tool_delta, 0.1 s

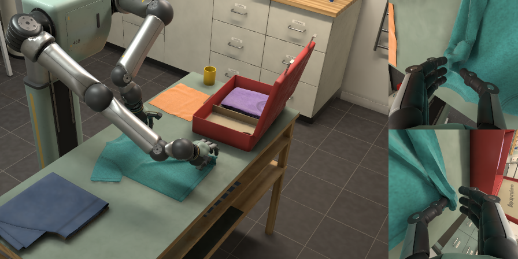R 106 1149 1453, 43 62 65, 35 -78 51, 23, tips 0 -21 145, 23 19 146, 0 19 146, -23 20 146. L -153 1124 1565, 14 94 32, -26 35 -90, 24, tips 0 22 145, 23 -20 146, 0 -20 146, -23 -20 147. Base. Camera 1190, 3 58 82, 100 -5 0

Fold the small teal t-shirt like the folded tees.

R500500500500500500504t500498500i500503500m500503500r500502500 L500501499500500500503t500502500i500498500m500498500r500498500 B500500500
